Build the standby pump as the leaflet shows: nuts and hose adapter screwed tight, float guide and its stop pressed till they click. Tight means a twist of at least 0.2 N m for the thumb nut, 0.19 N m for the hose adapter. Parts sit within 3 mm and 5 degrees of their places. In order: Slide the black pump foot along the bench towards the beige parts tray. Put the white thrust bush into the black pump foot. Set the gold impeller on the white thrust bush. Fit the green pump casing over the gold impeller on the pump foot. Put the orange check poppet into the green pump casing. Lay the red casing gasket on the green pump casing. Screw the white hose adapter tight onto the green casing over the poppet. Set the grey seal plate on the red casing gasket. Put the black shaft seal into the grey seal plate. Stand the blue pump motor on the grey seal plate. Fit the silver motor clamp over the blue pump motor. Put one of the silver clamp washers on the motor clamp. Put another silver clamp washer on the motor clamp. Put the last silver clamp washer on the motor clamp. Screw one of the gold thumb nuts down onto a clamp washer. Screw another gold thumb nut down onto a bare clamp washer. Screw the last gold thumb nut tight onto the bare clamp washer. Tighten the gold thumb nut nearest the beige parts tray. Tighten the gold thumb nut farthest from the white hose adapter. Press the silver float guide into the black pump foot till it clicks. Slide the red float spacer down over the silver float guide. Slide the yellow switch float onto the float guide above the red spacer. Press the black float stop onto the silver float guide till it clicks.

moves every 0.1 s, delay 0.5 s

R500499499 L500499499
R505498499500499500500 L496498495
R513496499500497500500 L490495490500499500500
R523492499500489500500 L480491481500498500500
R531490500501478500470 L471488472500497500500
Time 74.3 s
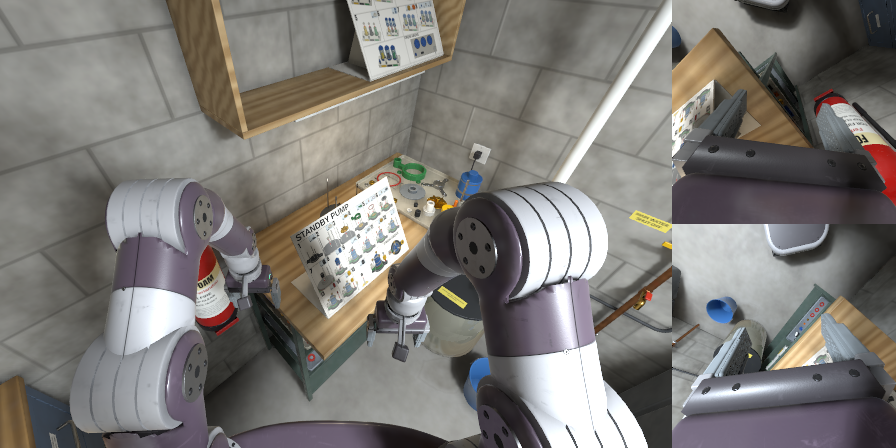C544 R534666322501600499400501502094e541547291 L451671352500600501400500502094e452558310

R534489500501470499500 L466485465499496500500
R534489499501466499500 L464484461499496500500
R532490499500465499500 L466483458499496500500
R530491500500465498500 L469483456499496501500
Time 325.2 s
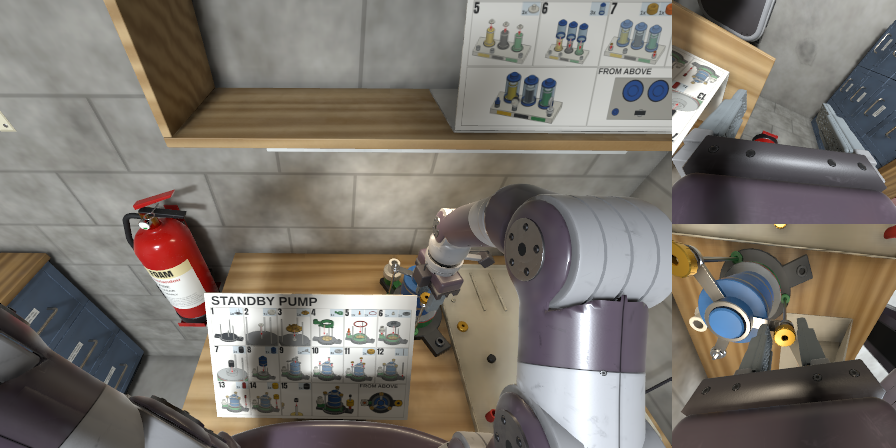C544 R554649339500600500544500410035e550546287 L405651279500600500404500472094e445539262

R500500500500489500500
hold
hold
hold
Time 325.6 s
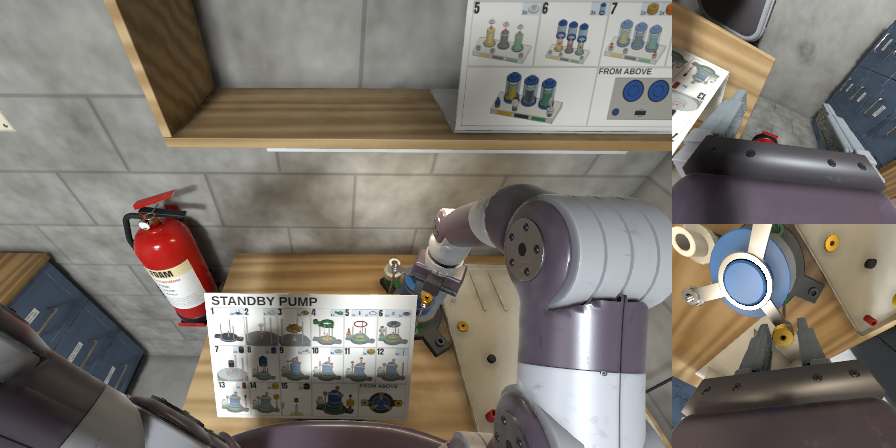C544 R554649339500600500594500465035e551546287 L405651279500600500404500472094e445539262

hold
R500499499500522500465
R500499499500544501500
R502499500500551501500
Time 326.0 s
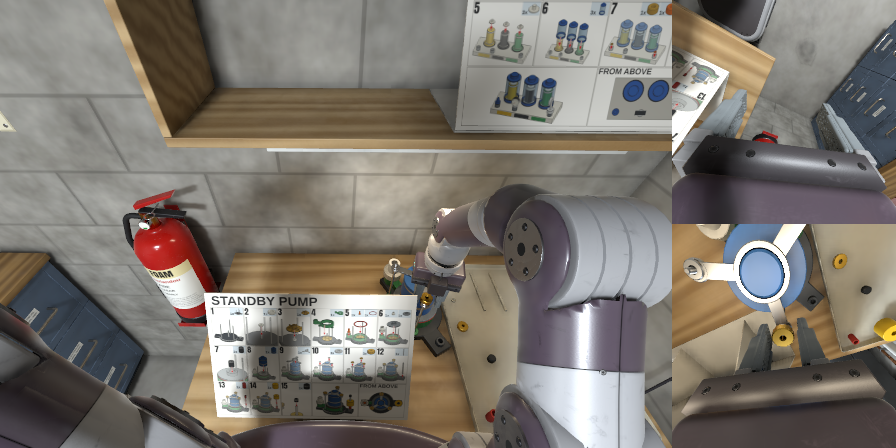C544 R554650339500600500597500475035e551546288 L405651279500600500404500472094e445539262

R501499500500552500500
R501499499500552500500
R500500499500552501500
R500499500500551501500
R500499500500551501500
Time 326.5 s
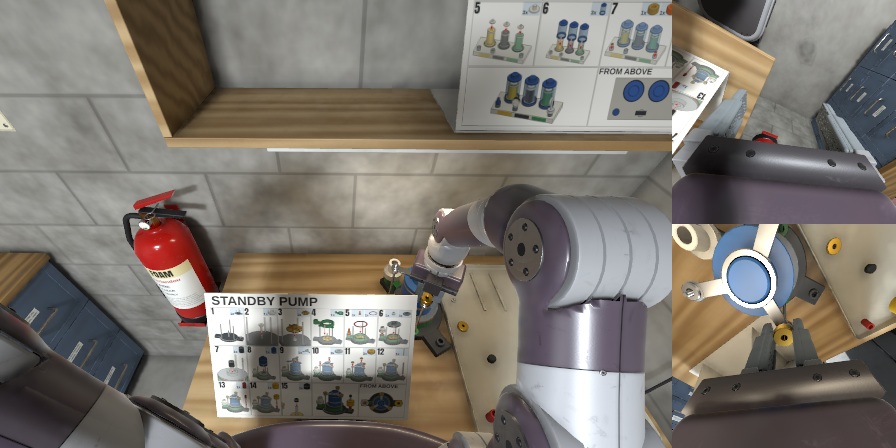C544 R554649339500600500578500437026e551546287 L405651279500600500404500472094e445539262

R500499501500552501500
R500499501500552501500
R500499502500552501500
R500500502500551501500
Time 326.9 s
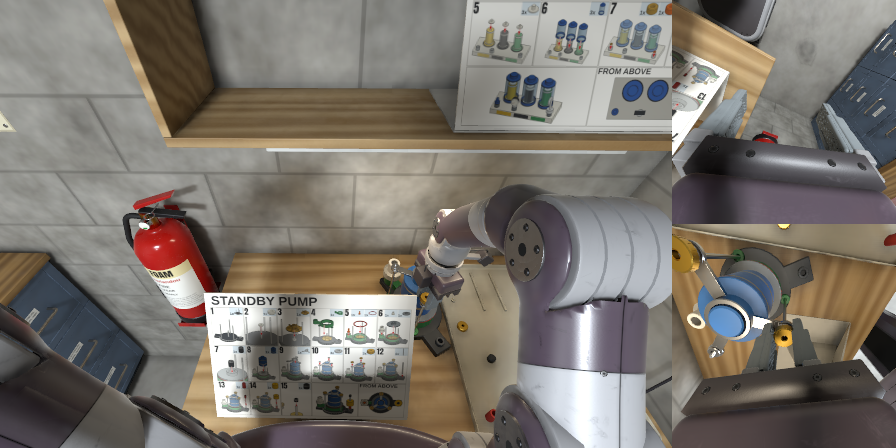C544 R554650339500600500511500401024e551546287 L405651279500600500404500472094e445539262

R500499503500551501500
R501499503500552501500
R501499504500552501500
R502500504501552501500
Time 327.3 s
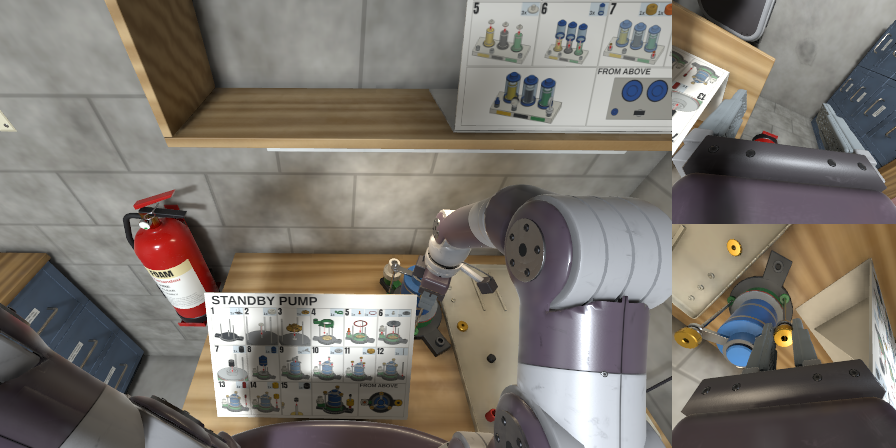C544 R554650338501600500438501422024e551546288 L405651279500600500404500472094e445539263

R502500504501552501500
R503500504501551501500
R503500504501551501500
R504500503501552501500
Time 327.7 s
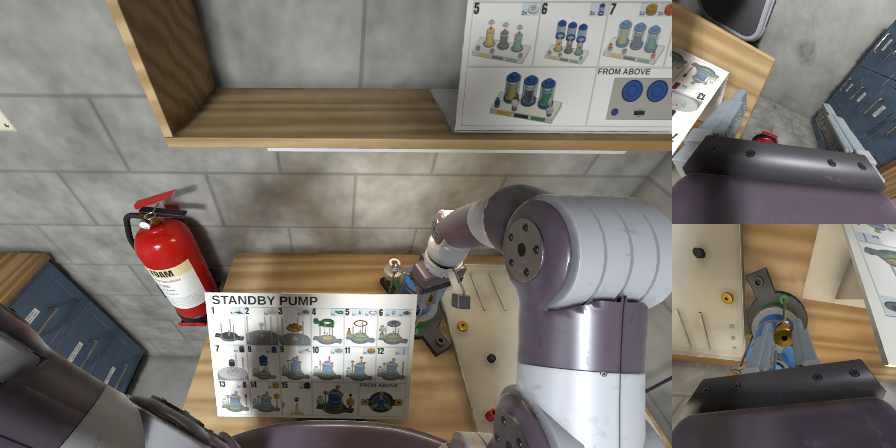C544 R554650338501600499400501498024e551546288 L405651279500600500404500472094e445539263

R504500503501552501500
R504500503501552500500
R505500502501551500500
R505500502501551500500
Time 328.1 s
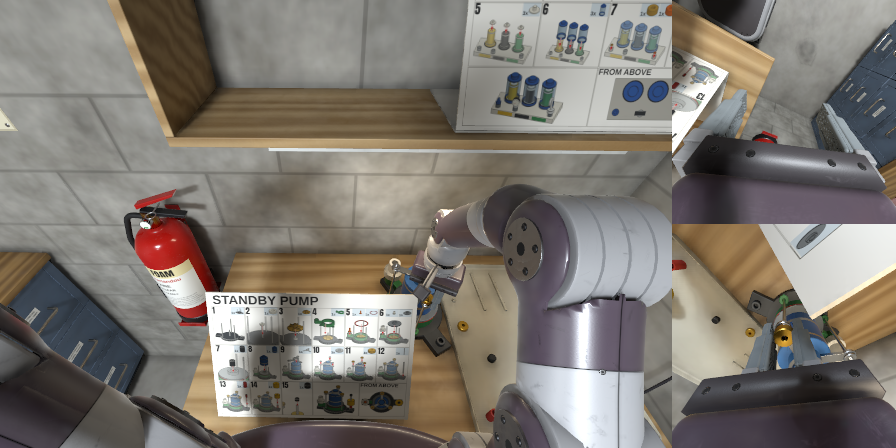C544 R554650338500600499421501561024e551546288 L405651279500600500404500472094e446539263

R505500501500552500500
R505500501500552500500
R505500500500551500500
R504500500500551500500
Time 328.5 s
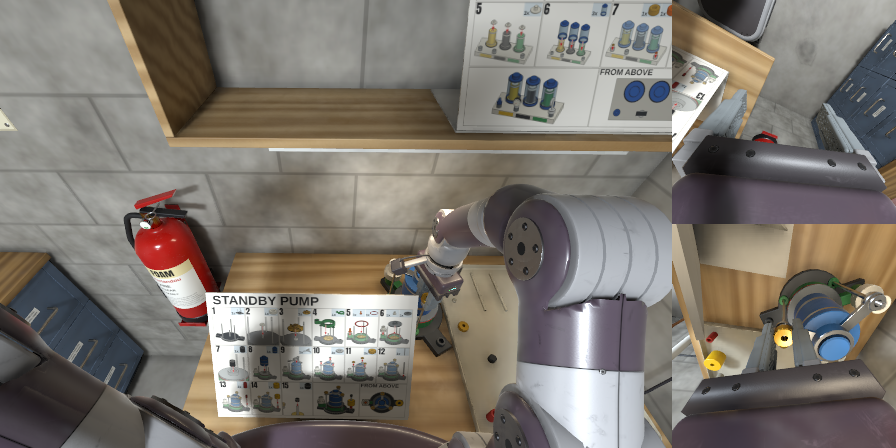C544 R553650339500600500487500599024e551546288 L405651279500600500404500472094e446539262

R504500499500552500500
R504500499500548500500
R503500499499530500500
hold
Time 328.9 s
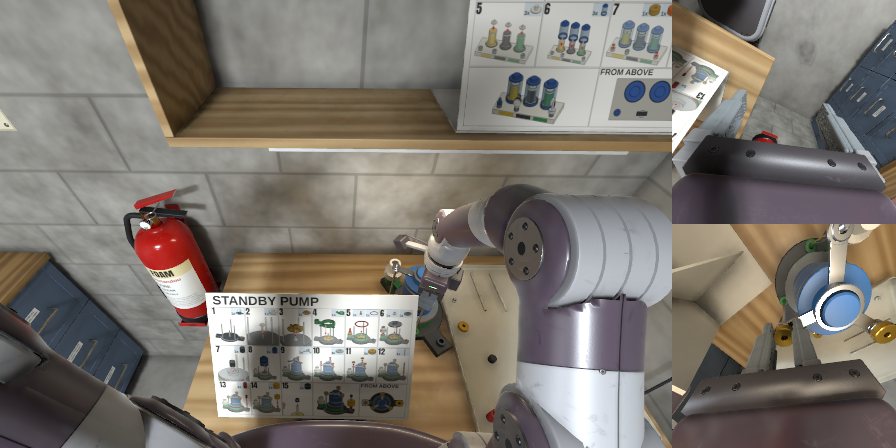C544 R554650339500600500561500579024e551546288 L405651279500600500404500472094e446539262

hold
R503499499500500500500
hold
R501500499
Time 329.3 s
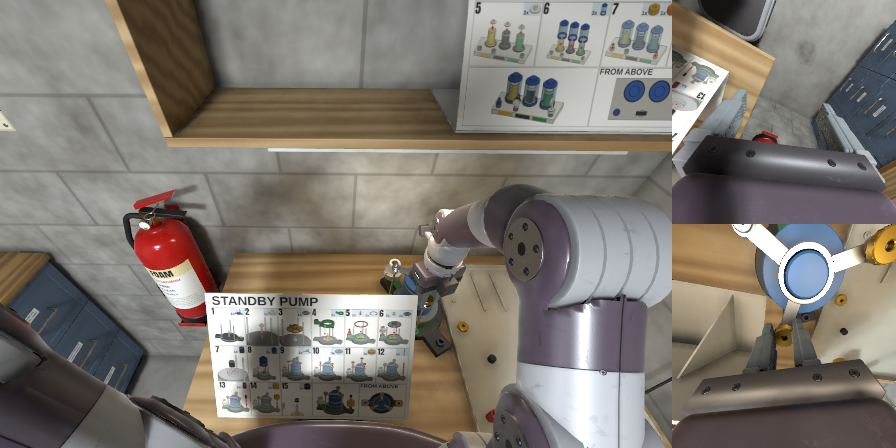C544 R554650339500600501598500520024e551546288 L405651279500600500404500472094e446539262

hold
hold
hold
R502500499500476500511
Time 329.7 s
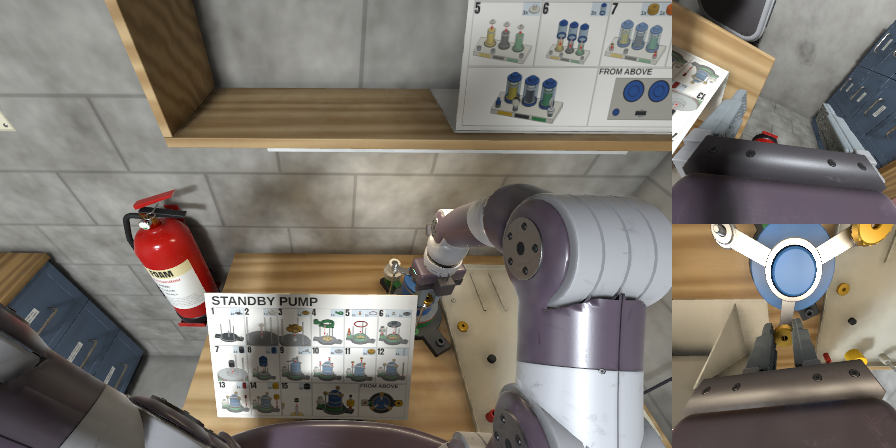C544 R554650339500600500599500515024e551546288 L405651279500600500404500472094e445539262

R503499499500453500500
R502499499500445499500
R501500499500445499500
R500500499500445500500
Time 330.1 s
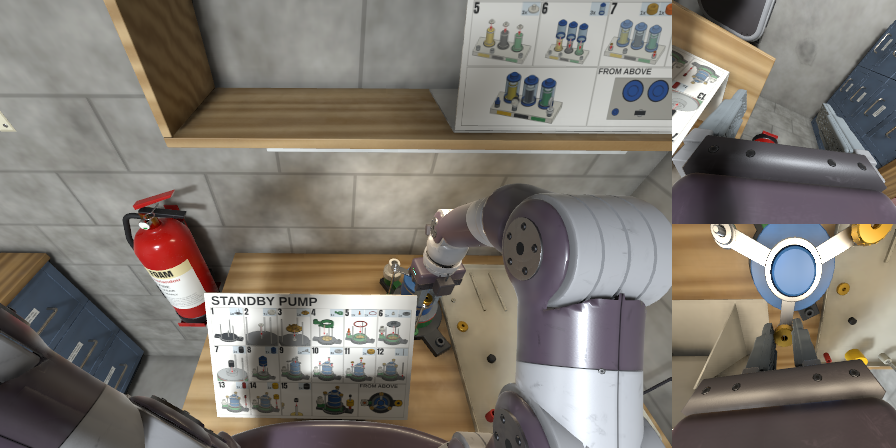C544 R553650339500600500599500516024e550546288 L405651279500600500404500472094e445539262

R500499499500445500500
R500499499501444500500
R500500499500444499500
R501500500500445499500
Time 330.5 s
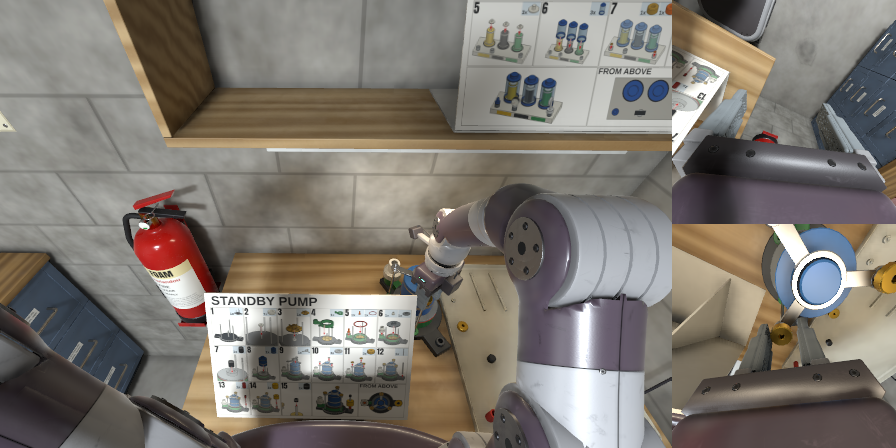C544 R554650339501600500569499573035e550546288 L405651279500600500404500472094e445539262

R500499500500445500500
R500499500500445500500
R501500499500445499500
R501500499500445499500
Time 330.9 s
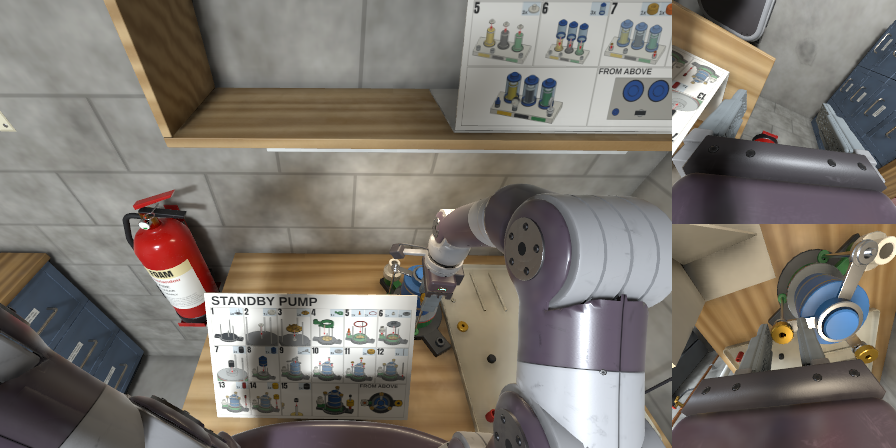C544 R554650339500600500492500600035e551546287 L405651279500600500404500472094e445539262

R500499499500445500500
R500499500500445500500
R501500500501445499500
R501500500501445499500
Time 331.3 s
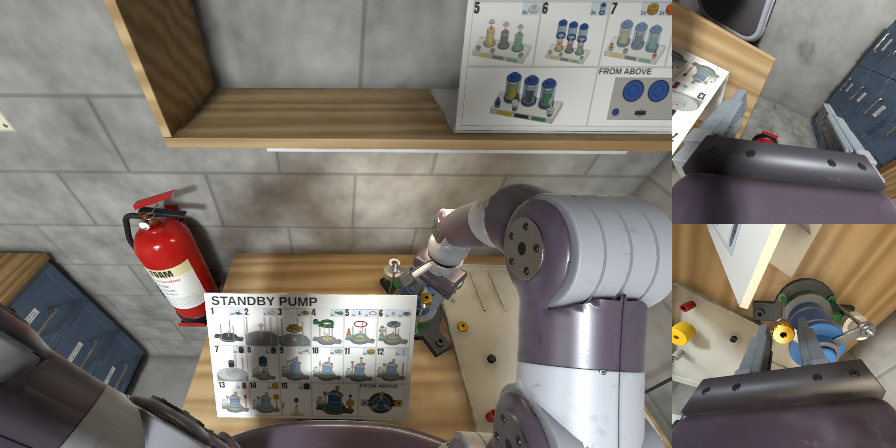C544 R554650339500600500421500561035e551546288 L405651279500600500404500472094e445539262

R500499499500445499500
R500499499500445499500
R500499499500445500500
R500500500500445500500
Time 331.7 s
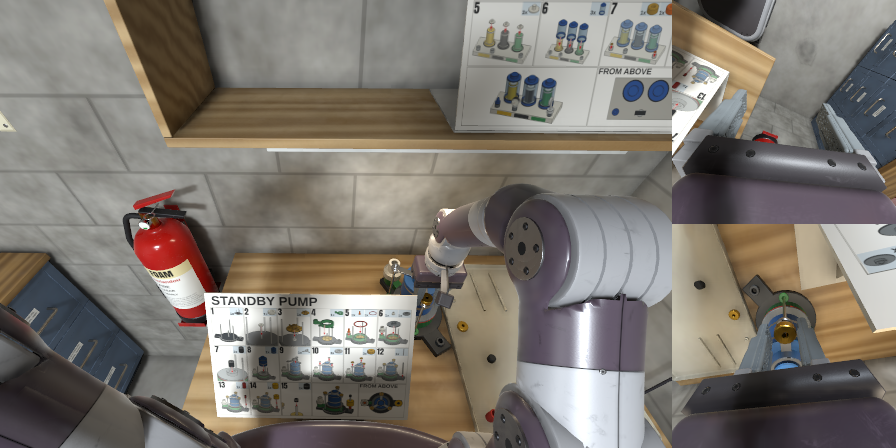C544 R554650339500600500402500482035e551546288 L405651279500600500404500472094e445539262

R501500500501445499500
R501500499501444499500
R500499499500444499500
R500499500500445499500
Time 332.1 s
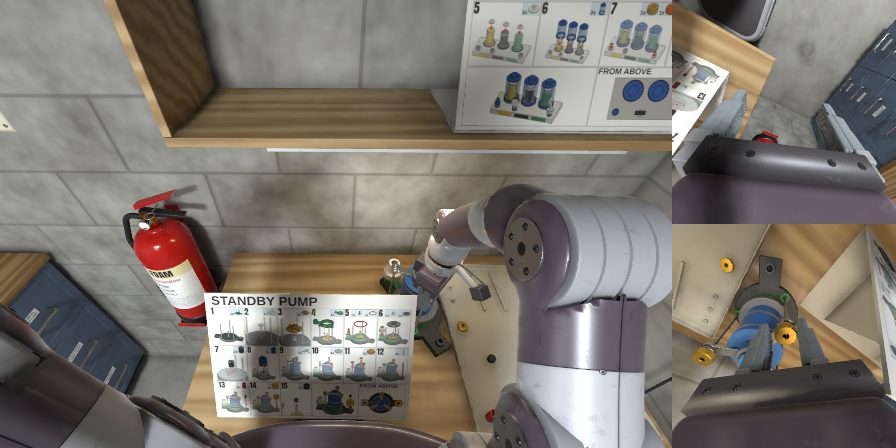C544 R554650339500600500447500415035e551546288 L405651279500600500404500472094e445539262

R500499500500445500500
R501500499500445500500
R501500499501449500500
R500499500501468500500
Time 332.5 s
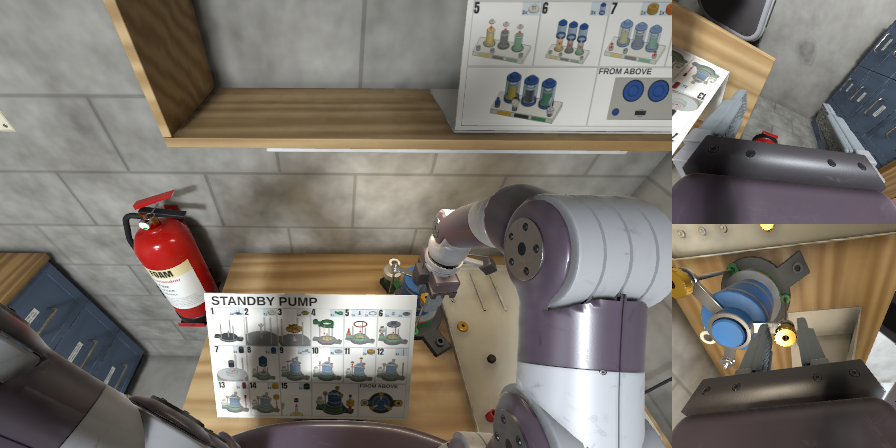C544 R554650339500600500528500404035e551546288 L405651279500600500404500472094e445539262

R500499500
R501499499500498500500
R501500499500500500500
hold
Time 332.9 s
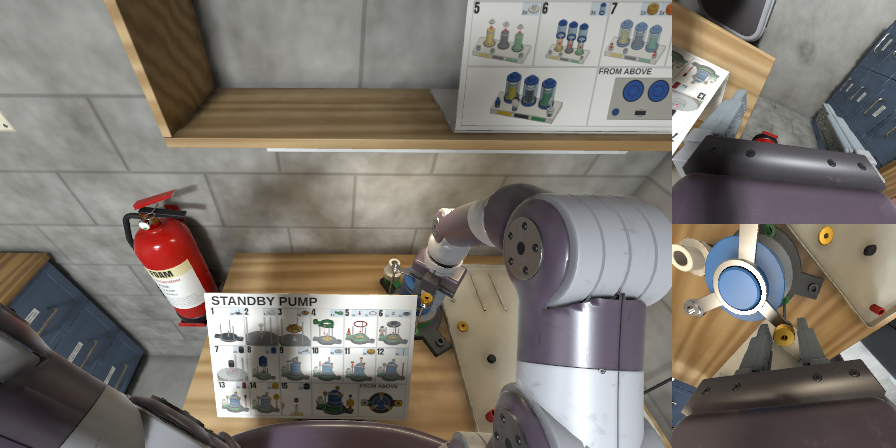C544 R554650339500600500590500456035e551546288 L405651279500600500404500472094e445539262

R500500500500504500465
R500499500500522500500
R501499499500541500500
R501499499500550501500
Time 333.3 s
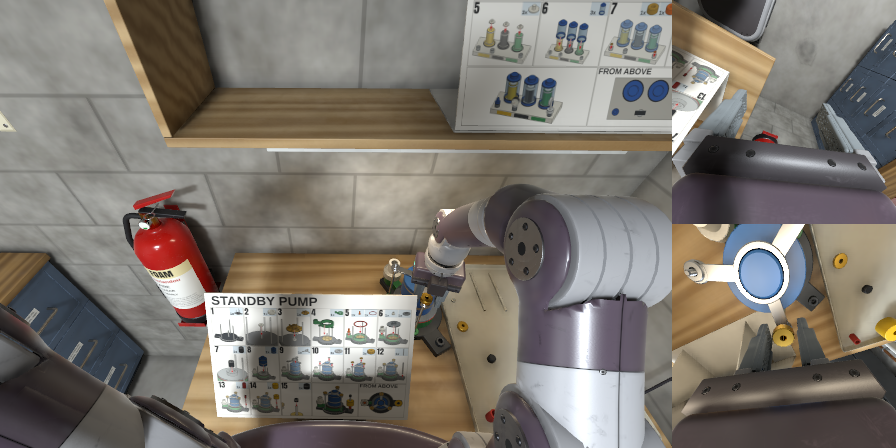C544 R554650339500600500597500474035e551546288 L405651279500600500404500472094e445539262

R501499499500552501500
R500499500500552501500
R500499500500552501500
R500499500500552501500
